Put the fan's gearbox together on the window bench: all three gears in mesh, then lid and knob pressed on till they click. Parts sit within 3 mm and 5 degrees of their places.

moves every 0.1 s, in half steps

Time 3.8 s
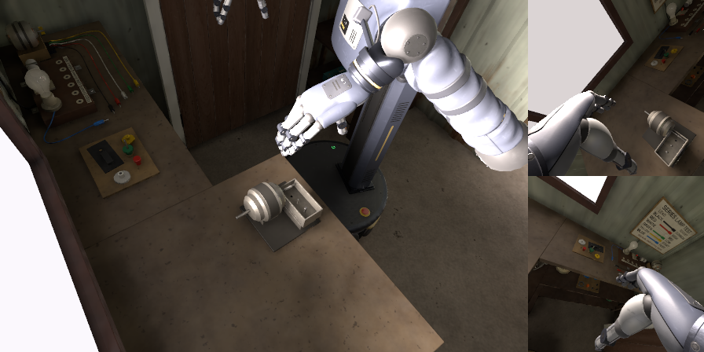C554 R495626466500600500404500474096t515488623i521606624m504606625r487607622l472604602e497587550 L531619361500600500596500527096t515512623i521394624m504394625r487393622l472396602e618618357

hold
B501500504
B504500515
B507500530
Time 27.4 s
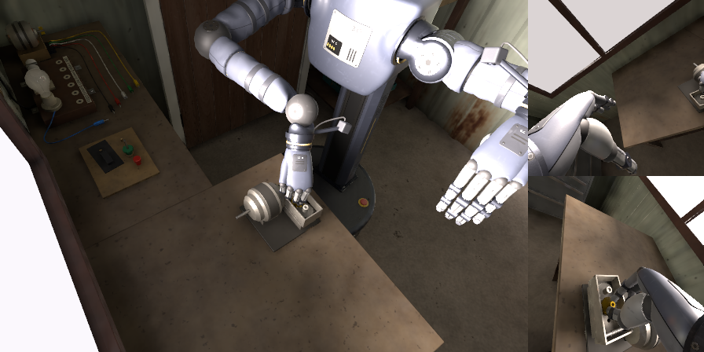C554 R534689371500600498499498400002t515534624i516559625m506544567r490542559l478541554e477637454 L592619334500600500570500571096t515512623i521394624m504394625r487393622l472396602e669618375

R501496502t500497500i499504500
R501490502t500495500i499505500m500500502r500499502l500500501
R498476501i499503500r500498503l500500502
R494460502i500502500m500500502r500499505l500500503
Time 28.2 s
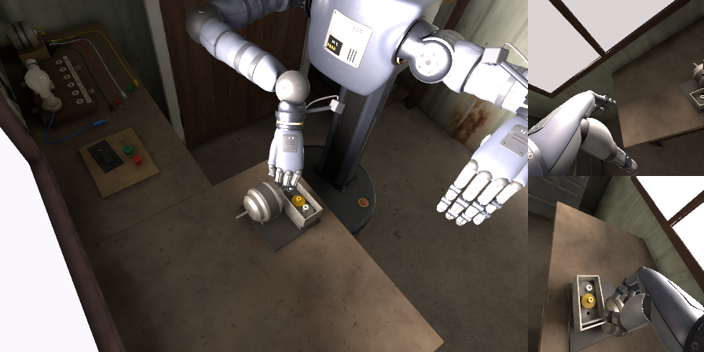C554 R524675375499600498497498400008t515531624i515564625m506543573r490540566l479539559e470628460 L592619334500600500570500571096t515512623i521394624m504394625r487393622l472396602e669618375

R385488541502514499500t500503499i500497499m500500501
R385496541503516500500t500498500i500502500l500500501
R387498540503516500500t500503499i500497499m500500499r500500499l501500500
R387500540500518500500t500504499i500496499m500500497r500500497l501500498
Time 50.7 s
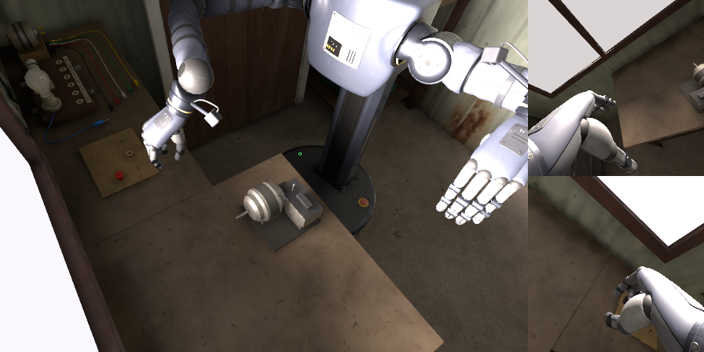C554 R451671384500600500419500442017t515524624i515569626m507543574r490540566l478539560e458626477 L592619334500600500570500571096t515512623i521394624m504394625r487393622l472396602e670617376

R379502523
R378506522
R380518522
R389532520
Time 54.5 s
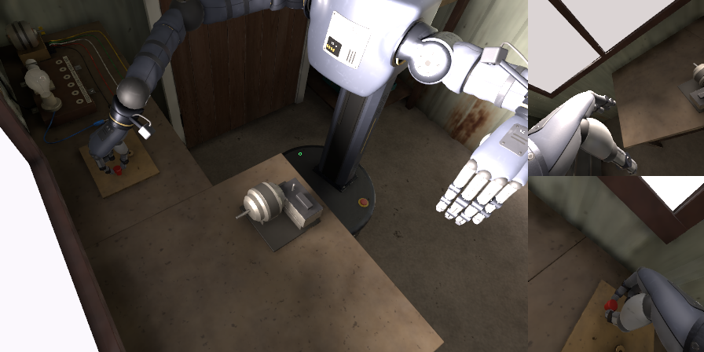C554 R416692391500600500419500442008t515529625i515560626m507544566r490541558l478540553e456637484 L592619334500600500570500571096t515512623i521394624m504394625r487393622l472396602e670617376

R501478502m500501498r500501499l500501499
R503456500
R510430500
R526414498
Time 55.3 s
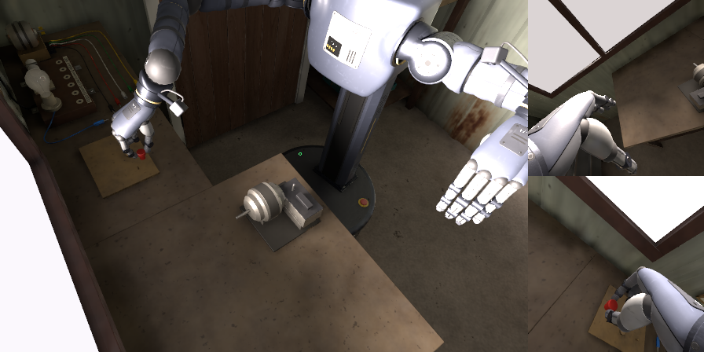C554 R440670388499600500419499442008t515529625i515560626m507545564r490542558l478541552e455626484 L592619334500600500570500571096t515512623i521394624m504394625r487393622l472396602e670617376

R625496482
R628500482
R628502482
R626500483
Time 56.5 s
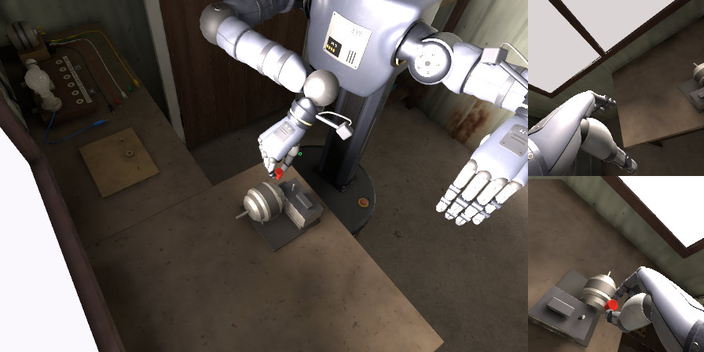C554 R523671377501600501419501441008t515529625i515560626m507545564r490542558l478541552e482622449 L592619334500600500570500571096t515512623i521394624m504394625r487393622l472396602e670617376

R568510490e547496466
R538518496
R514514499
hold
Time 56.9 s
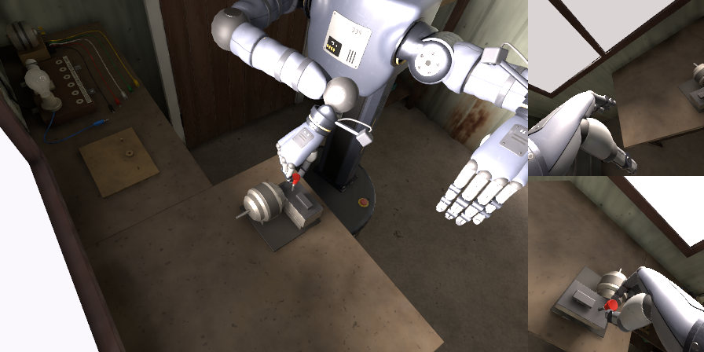C554 R530674376501600501419502442008t515529625i515560626m507545564r490542558l478541552e489622444 L592619334500600500570500571096t515512623i521394624m504394625r487393622l472396602e670617376

hold
hold
R500508500
R498516501
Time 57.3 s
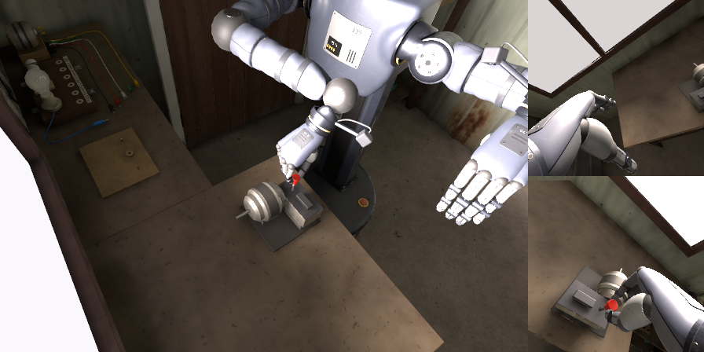C554 R530675376501600501419502441008t515529625i515560626m507545564r490542558l478541552e489623444 L592619334500600500570500571096t515512623i521394624m504394625r487393622l472396602e670617376

R500520503
R500520503
R500518500
R500514500
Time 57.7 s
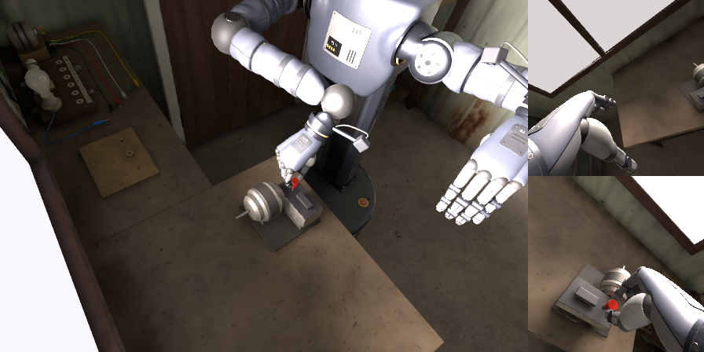C554 R530679376501600501419502441008t515529625i515560626m507545564r490542558l478541552e489625444 L592619334500600500570500571096t515512623i521394624m504394625r487393622l472396602e670617376

R500508500
hold
hold
Rt500507498i501494498r500501500
R500498500t500502500i500498500r500501500
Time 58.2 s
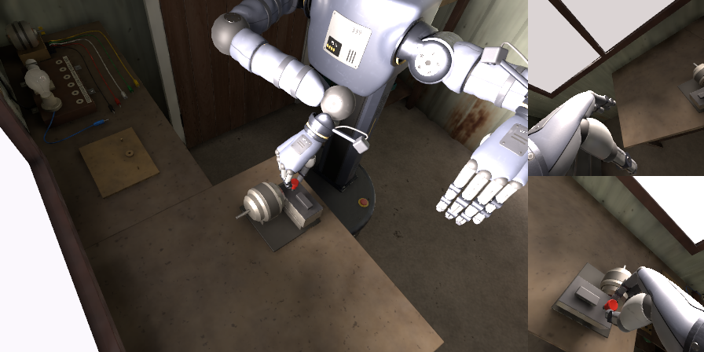C554 R530679376501600501419502441009t515529625i515561626m507545564r490542558l478541552e489625444 L592619334500600500570500571096t515512623i521394624m504394625r487393622l472396602e670617376

Rt500499500i500501500r500499500
R500496500t500498500i500502500r500499500
R500494500t500497500i500503500
R500492500t500496500i499504500
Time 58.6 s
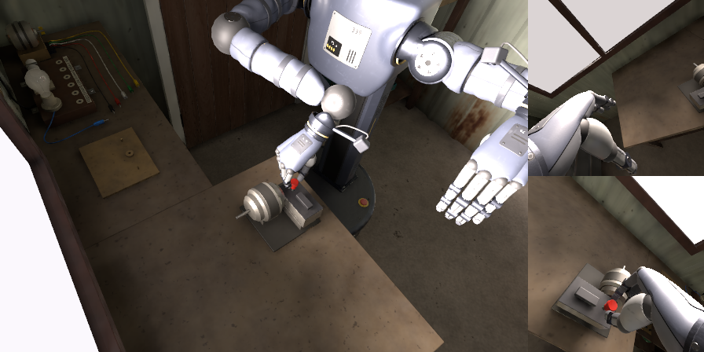C554 R530679376501600501419502441013t515527625i515564626m507545564r490541558l478541552e489625444 L592619334500600500570500571096t515512623i521394624m504394625r487393622l472396602e670617376

R498490501498500501500t500497500i499505500m500501503r500500503l501498502
R498488501497500502500t500499500m500501504r500500504l501498503
R500484500t500501500m500499506r500499503l501498503
R503484500m499499504r500500502l500500505
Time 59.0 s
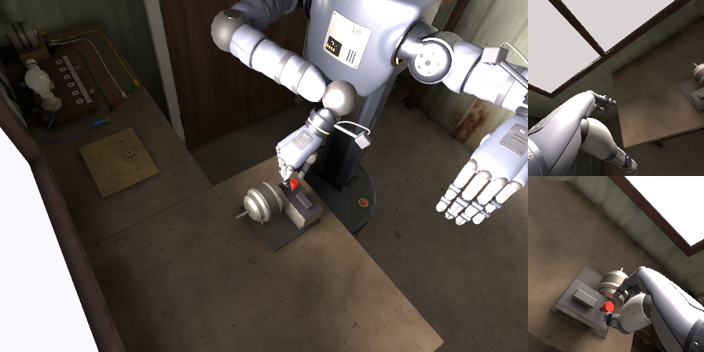C554 R530676376500600500419500441017t515525625i514568626m507544569r490540561l479539556e489623444 L592619334500600500570500571096t515512623i521394624m504394625r487393622l472396602e670617376

R503490500r500500502l500500503
Rm500500502r500500502l500500503
Rm500500502r500500502
Rt500506500i501493500m500500504r500500503
Ri501492500
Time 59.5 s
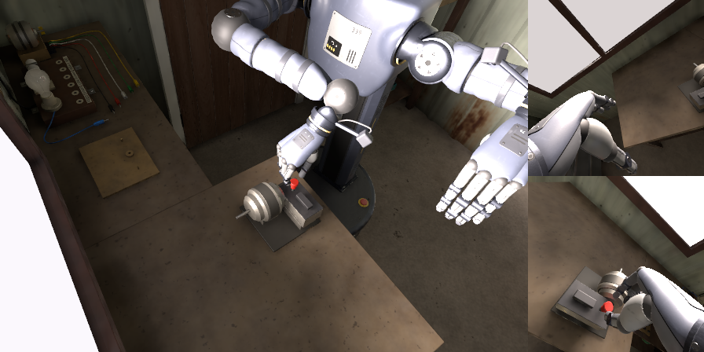C554 R531675376500600500419500441014t515527625i515567626m506544572r490541564l479539559e489623444 L592619334500600500570500571096t515512623i521394624m504394625r487393622l472396602e670617376

Rt500506499i501492499m500500502
Rt500506499i501492499
Rt500505500i501494500
hold
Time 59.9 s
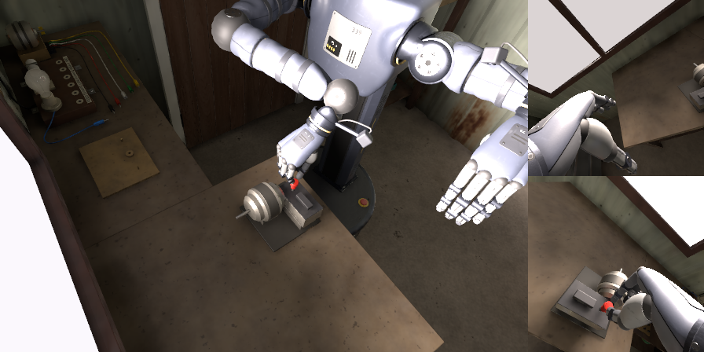C554 R531675376500600500419500441001t515535624i516557626m506544574r490541566l479539559e489623444 L592619334500600500570500571096t515512623i521394624m504394625r487393622l472396602e670617376

Rt500503500i500495500
Rt500505500i500495500
Rt500505500
R500506500t500505500
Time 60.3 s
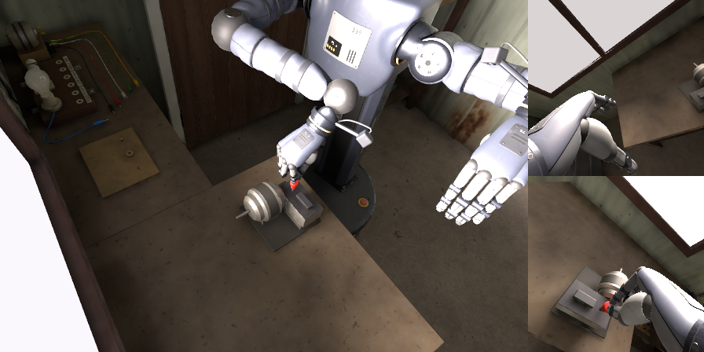C554 R531675376500600500419500441000t515539625i517552626m506544574r490541566l479539559e489623444 L592619334500600500570500571096t515512623i521394624m504394625r487393622l472396602e670617376

R500512500t500503499i501497499
R500514500t500505498i501495498m500500498r500500498l500501499
R500514500i500496499m500500497l500501498
R498520501i500498500m500500498
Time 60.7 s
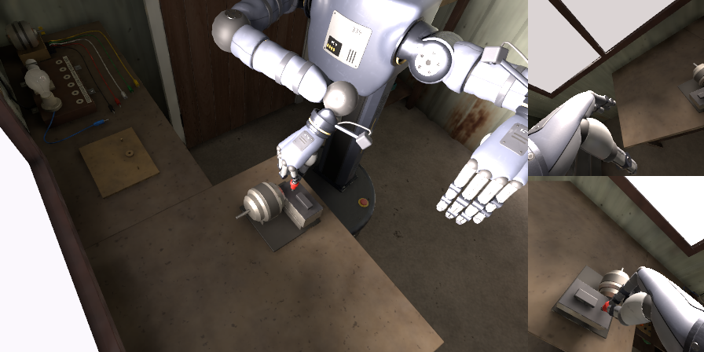C554 R531676376500600500419500441000t515538625i517549625m506544573r490541564l478540558e489623443 L592619335500600500570500571096t515512623i521394624m504394625r487393622l472396602e670617376

R498526501t501509497i501495498
R498530501t502518494i503486494m500500497r500500497l501500498
R497536502
Rm500500497r500500497l501501498
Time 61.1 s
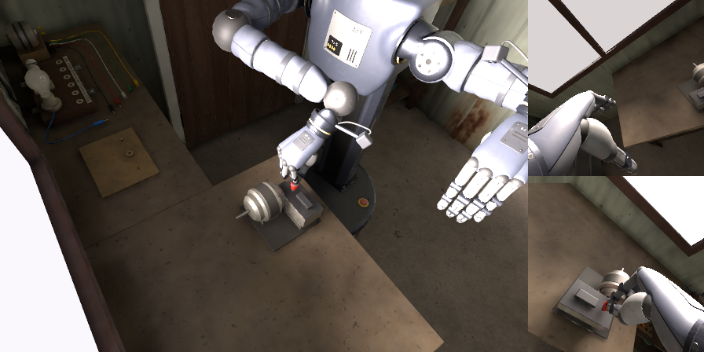C554 R531677376500600498419499442000t517542624i523549625m506544570r490541562l479540556e489624443 L593619335500600500570500571096t515512623i521394624m504394625r487393622l472396602e670617376

Rm500500497r500500497l500500498
R496536498
Rt500513495i494488495m500500497r500500497l500500498
R493534501
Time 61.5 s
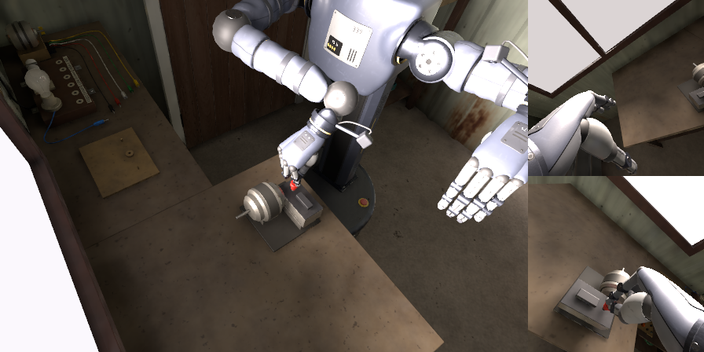C554 R532677376501600498419499441000t514544623i522549625m506544566r491541559l479540554e489624443 L593619335500600500570500571096t515512623i521394624m504394625r487393622l472396602e670617376

R493526501i497487494m500500497r499501498l500501498
R491518502t505507498i501491497
R491508505t505501500i500498499m500500501r500500501l500500501
R492500503t505490501i499511501m500500506l501498503
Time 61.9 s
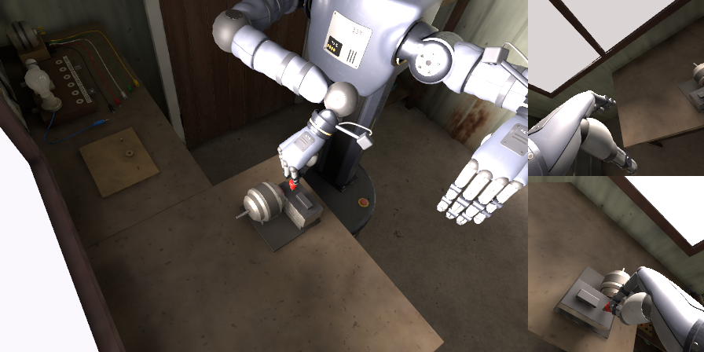C554 R531677376500600499419500441000t511542623i517549625m506544564r490541557l478541552e490623443 L592619334500600500570500571096t515512623i521394624m504394625r487393622l472396602e670617376

R495498504t504483501i498519501m500500509r500499506l501498506
R498498501t504484501i498519501m500499507l500499503
R500496500i499513500m500500502l500500502
R500492500t501500500i499501500m500500502r500500502l500500502
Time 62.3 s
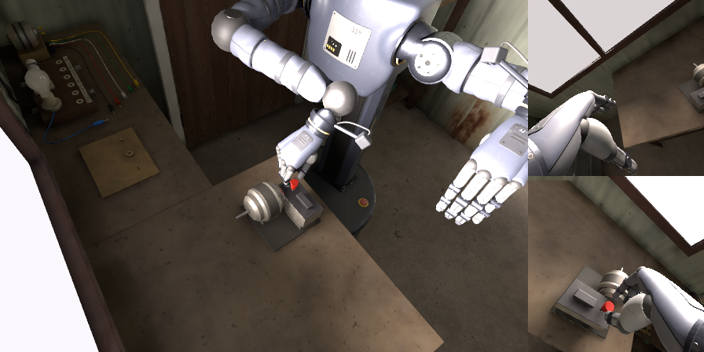C554 R530676376500600500419500442016t515525625i515568626m506543573r490540563l478539557e489623444 L592619334500600500570500571096t515512623i521394624m504394625r487393622l472396602e670617376

R500478500t500494500i500506500r500500502
R501462502t500489500i500510500r500500502
R502440506r500500502l500500501
R507422515e503432510
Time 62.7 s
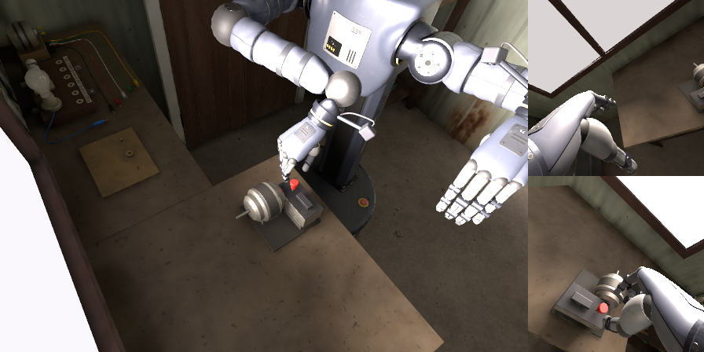C554 R531668377500600500419500441029t515517625i515577626m506544574r490540565l478539559e489618444 L592619334500600500570500571096t515512623i521394624m504394625r487393622l472396602e670617376

R522424544e505406519
R538436572e505404526
R541454579e509414528
R536470573e512428526
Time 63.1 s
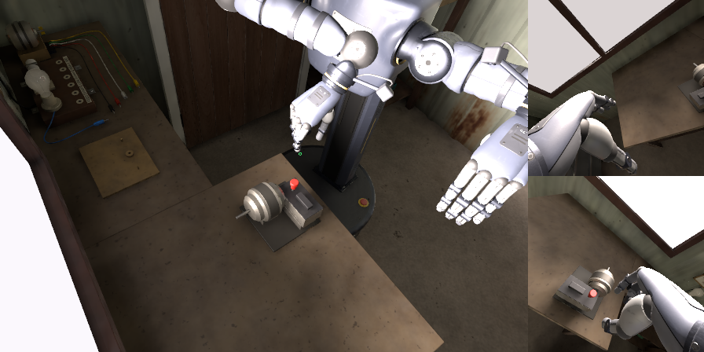C554 R537653390500600499419500441032t515515625i515579626m506544574r490540566l478539559e491598449 L592619334500600500570500571096t515512623i521394624m504394625r487393622l472396602e670617376

R526482556e513446520
R518490537e513456517
R509496518
hold
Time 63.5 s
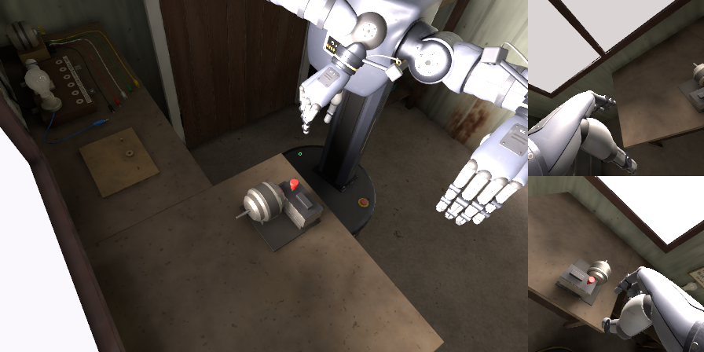C554 R542651398500600500419500441032t515514625i515579626m506544574r490540566l478539559e493588453 L592619334500600500570500571096t515512623i521394624m504394625r487393622l472396602e670617376

hold
hold
hold
hold
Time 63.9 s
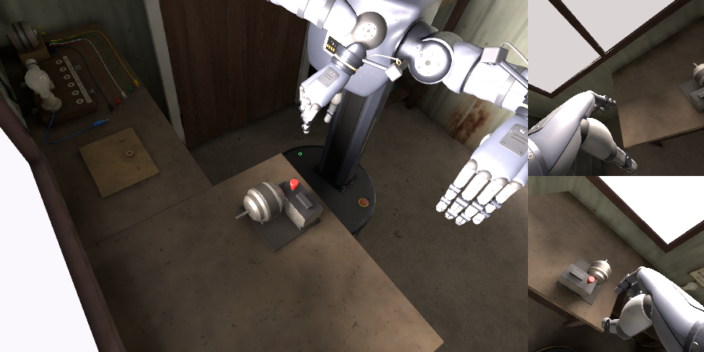C554 R542651398500600500419500441032t515514625i515579626m506544574r490540566l478539559e493589453 L592619334500600500570500571096t515512623i521394624m504394625r487393622l472396602e670617376

hold
hold
hold
hold
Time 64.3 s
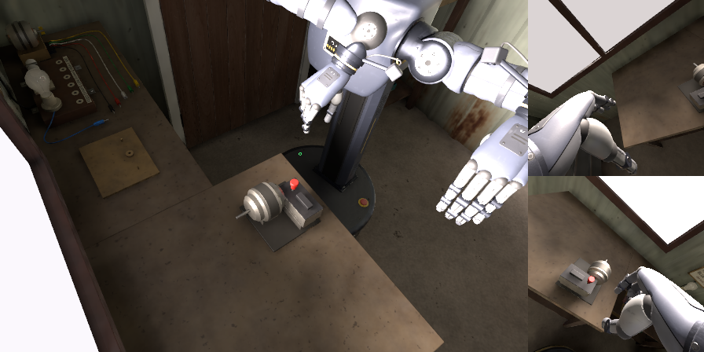C554 R542651398500600500419500441032t515514625i515579626m506544574r490540566l478539559e493589453 L592619334500600500570500571096t515512623i521394624m504394625r487393622l472396602e670617376

hold
hold
hold
hold
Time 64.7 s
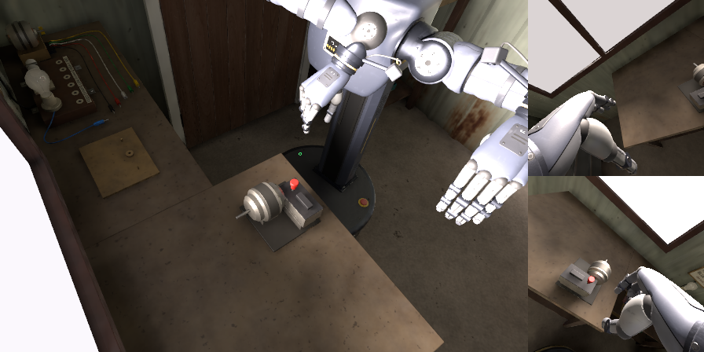C554 R542651398500600500419500441032t515514625i515579626m506544574r490540566l478539559e493589453 L592619334500600500570500571096t515512623i521394624m504394625r487393622l472396602e670617376

done
